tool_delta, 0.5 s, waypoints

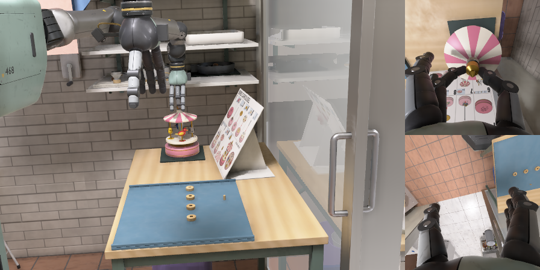R -125 147 864, 0 100 0, 12 0 99, 126, tips 0 -75 145, 23 74 147, 0 74 147, -23 74 147. L -112 366 1812, 1 100 -1, 9 1 100, 18, tips 0 19 144, 23 -77 145, 0 -17 145, -23 -78 145. Base. Camera 591, -1 27 96, 100 4 0

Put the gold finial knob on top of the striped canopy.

R500500500t500500500i500500500m500500500r500500500 L500500501500501567485t500471484i500500500m500543472r500500500 B500500500
